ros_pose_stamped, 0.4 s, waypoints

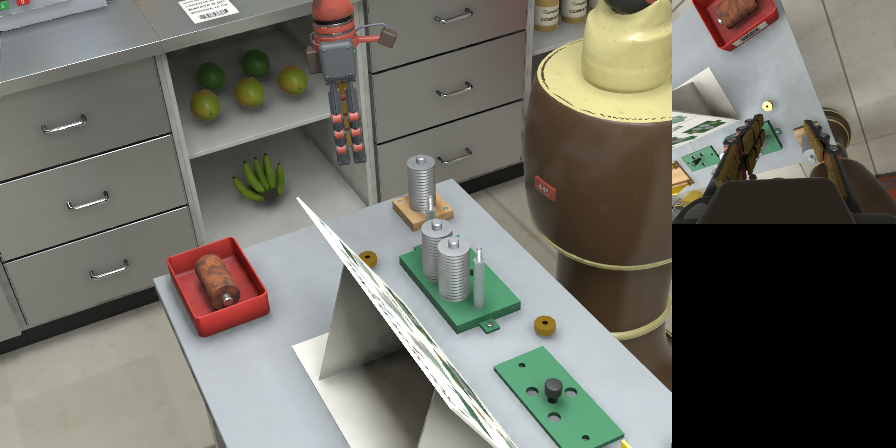R 590 -15 191, 2 16 -99, -44 -89 -15, 64. Base. Camera 1118 1111 968, -32 -73 -60, -89 45 -9
pose: {position: {x: 0.5903, y: -0.0154, z: 0.1913}, orientation: {x: -0.971, y: 0.224, z: 0.007, w: 0.081}}
gripper: {position: 0.0643}
base: {forward: 0.0000, left: 0.0000, turn_left: 0.000}

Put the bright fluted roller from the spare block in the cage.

pose: {position: {x: 0.4798, y: -0.0073, z: 0.1908}, orientation: {x: -1.000, y: -0.019, z: -0.004, w: 0.015}}
base: {forward: 0.0000, left: -0.0001, turn_left: 0.000}
